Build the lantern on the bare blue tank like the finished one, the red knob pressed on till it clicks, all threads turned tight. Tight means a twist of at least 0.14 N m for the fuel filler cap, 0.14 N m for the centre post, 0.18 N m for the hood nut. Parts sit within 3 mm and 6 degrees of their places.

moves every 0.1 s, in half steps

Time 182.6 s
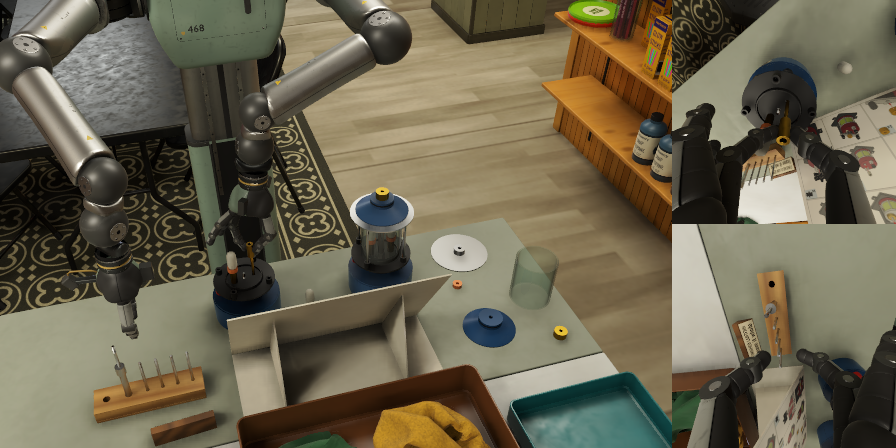C539 R397736469500600500477500597029t500476645i523602629m500522647r477598633e358635525 L447744530489598486594506467010t500515645i523417643m500487647r477417643e517642564

L502538502
L502550502
L500550502
L502542502
L500528502
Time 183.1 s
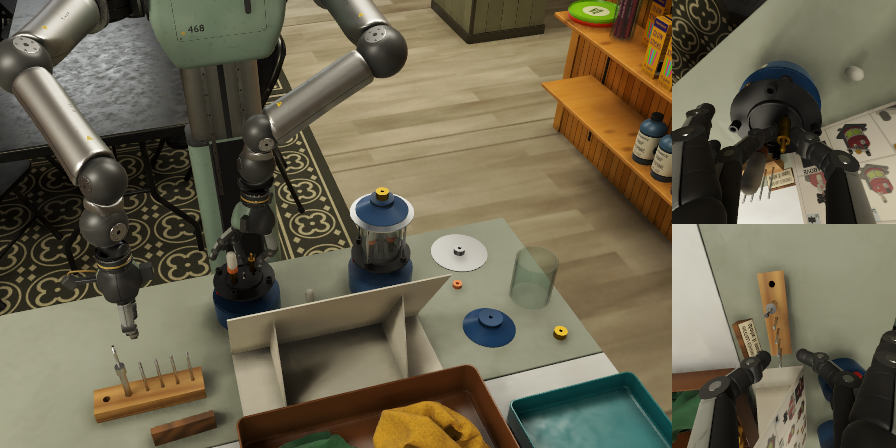C539 R397736469500600500477500597029t500476645i523602629m500522647r477598633e358635525 L447755530489598486594506466010t500515645i523417643m500487647r477417643e515650564

L500516502498500502500
hold
hold
hold
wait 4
Lt500497499m500504498
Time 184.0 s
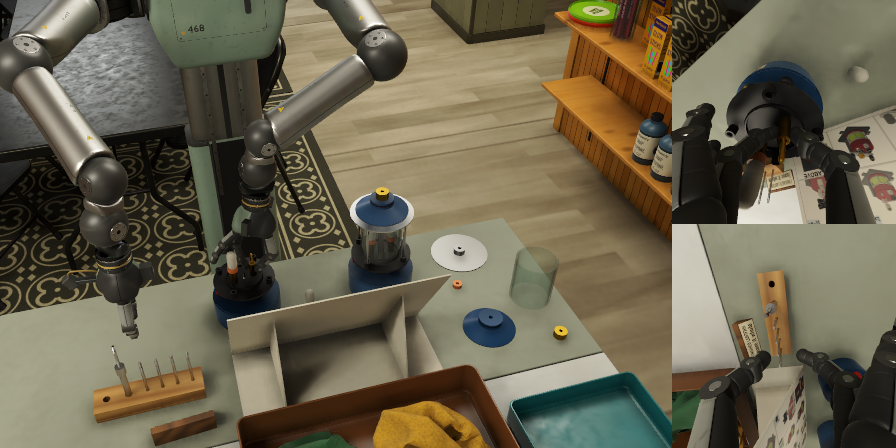C539 R397736469500600500477500597029t500476645i523602629m500522647r477598633e358635525 L447758530488598485594506466010t500515645i523417643m500487647r477417643e515651564

Lt500501500m500501500
Lm500499500
Lt500501500
Lt500501500m500499500
Lt500501500m500499500
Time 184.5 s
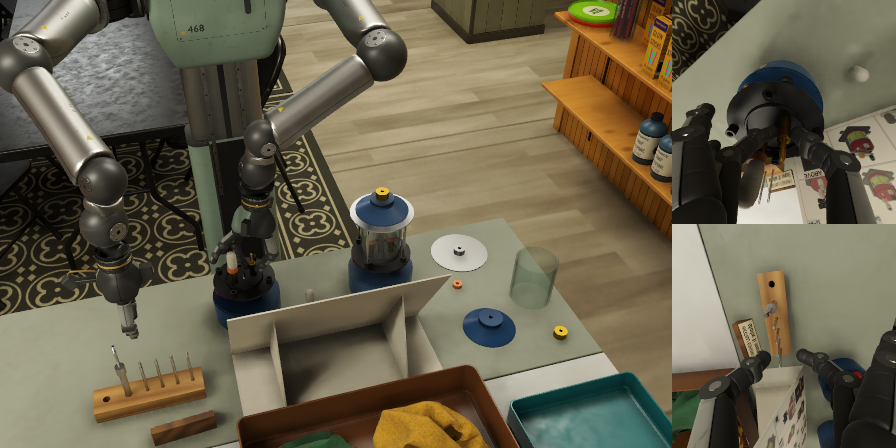C539 R397736469500600500477500597029t500476645i523602629m500522647r477598633e358635525 L447758530488598485594506466013t500517645i523417643m500486647r477417643e515651564

Lt500505500i500499499m500495500r500499499
Lt500505500i500490494m500494500r500490494
Li500487492r500487492
Li500485490r500487492
Li500488491r500489492
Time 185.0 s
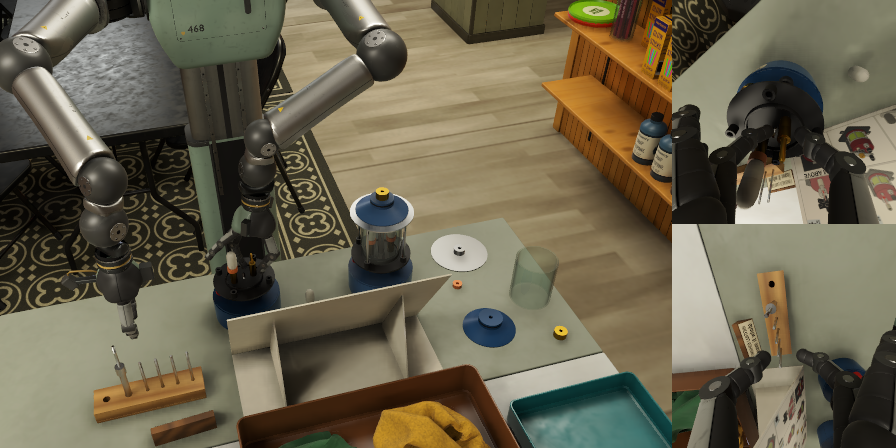C539 R397736469500600500477500597029t500476645i523602629m500522647r477598633e358635525 L447758530488598485594506466024t500521645i523404635m500480647r477405635e515651564

Lr500492494
Li500495496
L500502502500498500500r500497497
hold
L502500502500500500500
